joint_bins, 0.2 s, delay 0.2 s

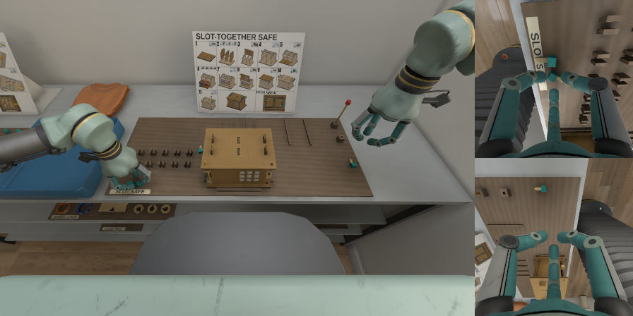R joints 100 64 -88 115 -123 120 41, 422 -336 197, 0 0 -100, -86 51 0, 17, tips 0 -20 145, 13 7 144, -13 7 144. L joints 71 66 -84 124 -135 103 53, 382 318 38, 0 0 -100, 89 45 0, 28, tips 0 22 146, 19 -11 147, -19 -11 146. Torso joints 376. Base. Head 0 54. Camera 98 0 561, 58 0 -82, 0 -100 0

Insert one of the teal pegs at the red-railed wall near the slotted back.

128 128 128 128 128 128 128 50 128 128 128 128 128 128 128 128 128 128 128 128 128 128 128 128 50 128 128 128 128 128 128 128 128 128 128 128 128 128 128 128
